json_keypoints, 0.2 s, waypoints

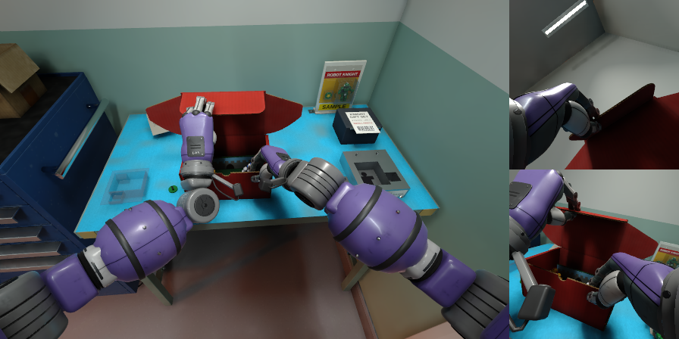R 552 -68 98, 28 40 -87, 96 -7 27, 0, tips 16 39 124, 24 53 125, 5 51 125, -10 43 56. L 639 29 242, 99 -9 -7, -7 1 -100, 0, tips 16 -40 124, 24 -53 125, 7 -53 124, -10 -43 55. Base. Head -8 47. Camera 147 -11 557, 68 -10 -73, -14 -99 0
{"right": {"points": [518.6, -116.6, 203.1, 542.0, -67.4, 95.7, 561.2, -68.7, 101.2], "thumb": [15.7, 39.4, 123.7], "index": [23.8, 53.1, 125.0], "middle": [5.1, 50.7, 124.5], "ring": [-9.8, 42.6, 55.9]}, "left": {"points": [520.1, 39.3, 249.7, 638.7, 28.6, 231.8, 640.0, 28.5, 251.8], "thumb": [15.7, -40.3, 124.1], "index": [24.4, -52.9, 125.2], "middle": [7.2, -53.1, 124.1], "ring": [-10.0, -42.8, 55.4]}, "base": [0.0, 0.0, 0.000], "head": [-0.140, 0.819]}

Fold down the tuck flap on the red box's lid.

{"right": {"points": [518.7, -117.0, 203.2, 542.2, -67.6, 95.9, 561.4, -69.0, 101.4], "thumb": [17.3, 61.6, 114.5], "index": [20.9, 41.2, 119.9], "middle": [5.1, 39.7, 118.5], "ring": [-9.8, 42.7, 55.8]}, "left": {"points": [525.0, 38.7, 227.0, 644.1, 29.0, 212.2, 644.9, 29.0, 232.2], "thumb": [17.8, -64.1, 113.9], "index": [20.6, -40.2, 120.3], "middle": [5.4, -42.6, 119.4], "ring": [-10.0, -42.0, 55.9]}, "base": [0.2, -0.1, 0.000]}
